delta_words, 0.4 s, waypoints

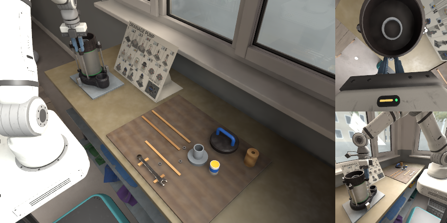R -437 569 1069, -1 100 1, 100 1 7, 17. Base. Camera 809, 0 68 73, 100 1 0

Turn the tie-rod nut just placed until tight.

R right 3 ccw 29 B500500500
